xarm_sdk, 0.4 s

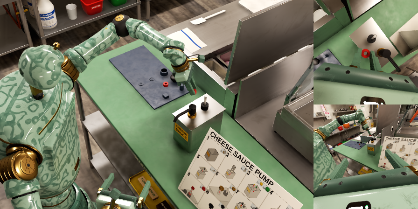R 437 -249 351, 17 97 -19, 98 -16 11, 110. L 587 300 243, 41 -3 -91, -9 -100 -1, 24. Base. Camera 641 -960 1450, -11 69 -72, 99 15 -1
right.set_servo_cartesian([436.7, -248.8, 350.6, 151.1, -77.4, 109.3])
right.set_gripper_position(850)
left.set_servo_cartesian([587.4, 300.2, 243.1, -179.6, -24.1, -5.4])
left.set_gripper_position(186)
base.move(0.0, 0.0, 0.0)

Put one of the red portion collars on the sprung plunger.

right.set_servo_cartesian([436.3, -248.7, 351.0, 150.9, -77.4, 109.5])
left.set_servo_cartesian([610.8, 281.9, 265.9, -179.6, -24.5, -5.4])
left.set_gripper_position(0)
base.move(-0.1, -0.1, 0.0)
